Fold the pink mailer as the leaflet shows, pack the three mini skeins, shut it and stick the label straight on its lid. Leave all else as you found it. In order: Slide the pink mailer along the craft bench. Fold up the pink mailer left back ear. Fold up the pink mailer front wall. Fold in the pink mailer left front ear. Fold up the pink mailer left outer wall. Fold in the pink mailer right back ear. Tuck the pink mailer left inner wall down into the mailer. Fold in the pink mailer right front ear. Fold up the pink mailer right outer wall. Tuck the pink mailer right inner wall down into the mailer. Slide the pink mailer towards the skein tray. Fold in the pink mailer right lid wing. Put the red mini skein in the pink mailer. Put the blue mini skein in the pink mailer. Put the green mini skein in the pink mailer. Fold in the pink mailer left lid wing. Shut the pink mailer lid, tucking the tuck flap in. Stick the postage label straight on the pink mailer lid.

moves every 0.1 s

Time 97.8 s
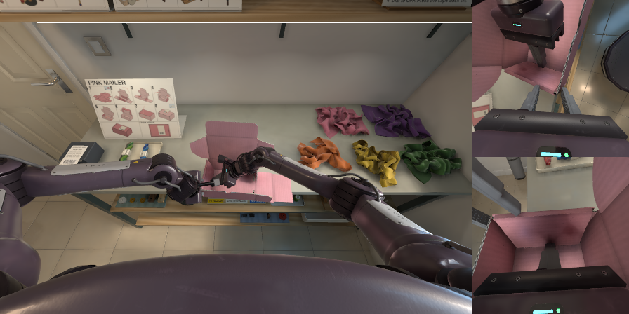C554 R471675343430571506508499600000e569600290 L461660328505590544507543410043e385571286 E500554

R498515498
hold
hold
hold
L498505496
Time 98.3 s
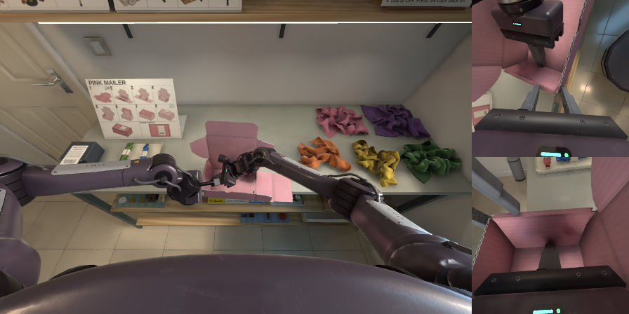C553 R471675344429570507508498600000e569601290 L461660328505590543507543410043e385571287 E500554

L499497497495500501539
L500496497
hold
hold
hold
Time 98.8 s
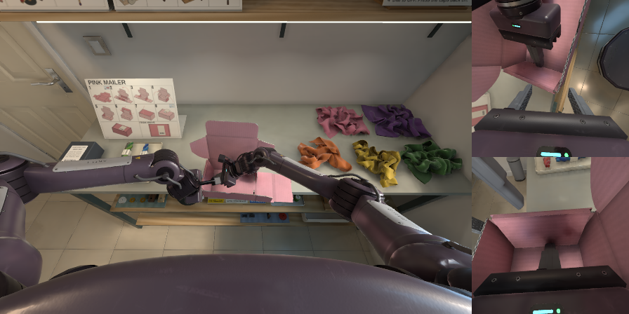C554 R471675343429570507508499600000e569601289 L461659327504592540507540408080e387570287 E500554

hold
L499500501499503501510
L503499505498516504500e503492506
L506497508497528508500e506488511
L504497509496530510500
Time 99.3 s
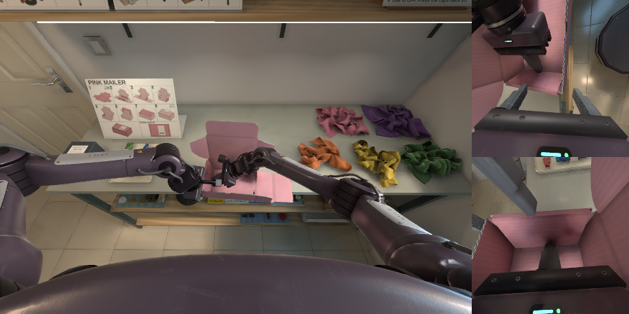C554 R471675343429570507508499600000e569601289 L463658329507593535477536410092e388567290 E500554

L500498508497528511500
L497499507499526511500
L495500507500525512500
L494500509501525512500
L493501511502526511493
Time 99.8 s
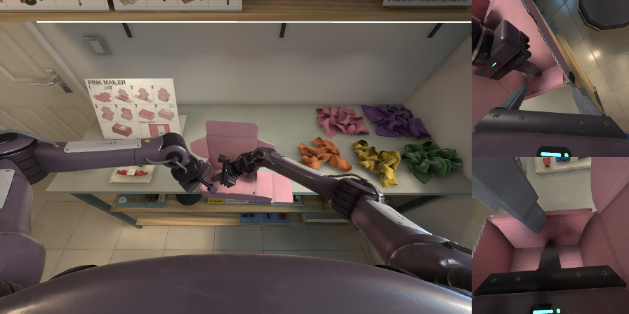C554 R471675343429570507508499600000e569601289 L462657334502595532429524434092e392564295 E500554

L494502514504526509500e502491503
L496502516506525508482
L498503517507525508500
L501504518508526507484
L504506519509527505500
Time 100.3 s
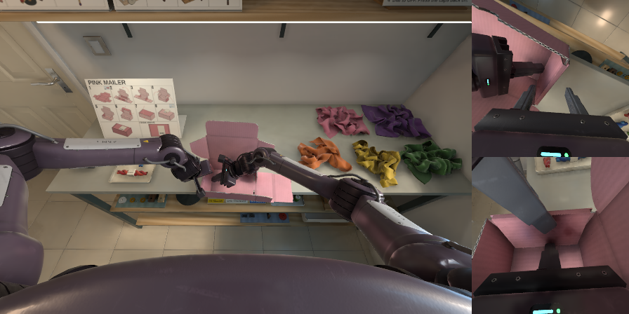C554 R470675343429570507508499600000e569601289 L462659343506591542404517479058e393560295 E500554

L506510519509526504478
L509518519510521504500e507504505
L511526519510516503489
L507522512507509504500
L501514503503503506493
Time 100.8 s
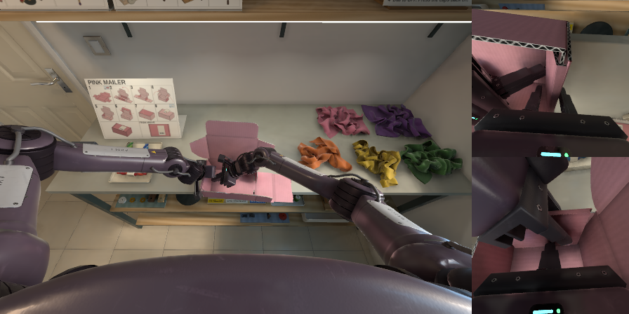C554 R470675343429570507508499600000e569601289 L466668351514584552401510510033e396563298 E500554

L496505500501501507500
L494499500501500507474
L494496500501500505500
L495496501
L498496500500500500500
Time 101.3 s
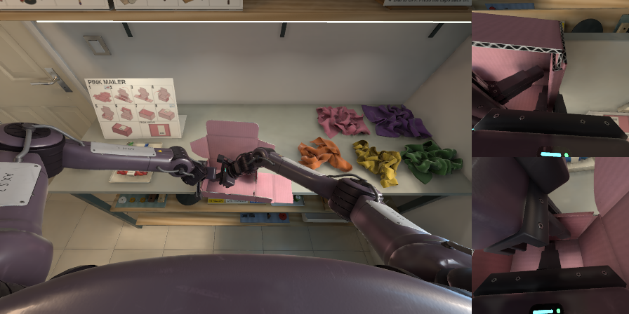C554 R470675343429570506508499600000e569601289 L465669351506585553401500511008e400563299 E500554

L499495500
hold
L500494500
hold
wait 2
R503504497 L500497500500500500508
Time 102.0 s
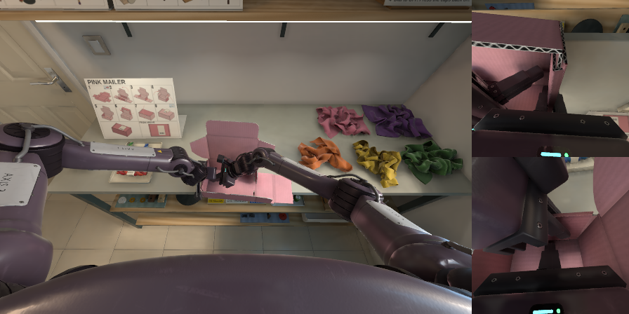C554 R470675342429570506508499600000e569601288 L465669350506585553401500511008e400563299 E500554

R503491498 L500501500
R508471494e516489504 L500504500
R516451488 L500508499
R531453485 L500511498
R541459487 L500514498499500500508
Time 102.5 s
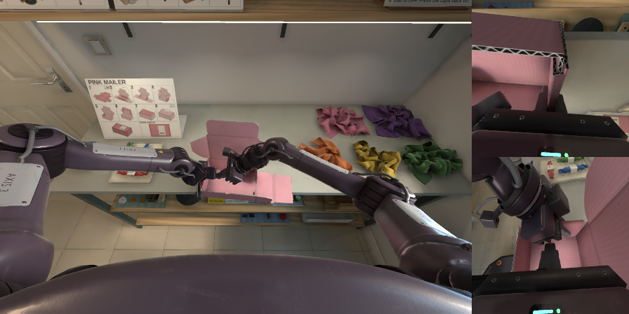C554 R478659338431572506508499600000e583596287 L465670352506584553401500510009e401564299 E500554

R547468488499501500500 L500515498
R551475488499504500500 L500515498
R555484487499508499500 L500517499
R556492485499511498500 L500518499
R556495483499513498500 L500518499
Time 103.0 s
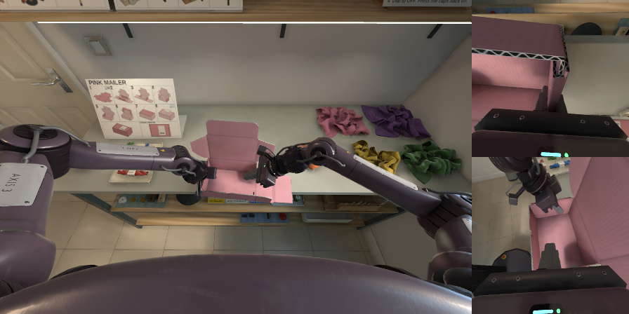C554 R506647331433573513520500598000e607587272 L465672352505586550401500511010e401565301 E500554

R556496484499514498500
R555496484499513498500
R553497483499513498500
R542507475499513498500
R527520466499513498500
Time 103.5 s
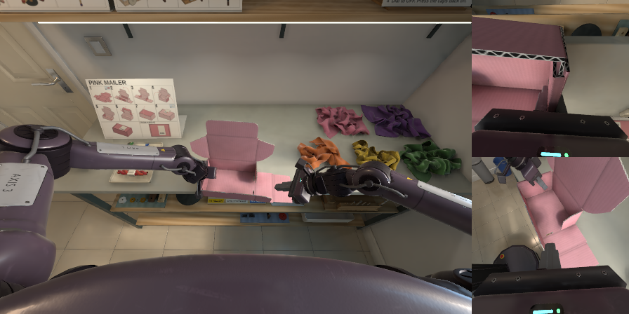C553 R535646320442576529544500590000e624569249 L464672352505587549401500510009e401565301 E500554

R510531462499513498500
R494536465499513498500
R476536482499513498500e492530503
R465532499499513498500e484547512
R474519505499508499500
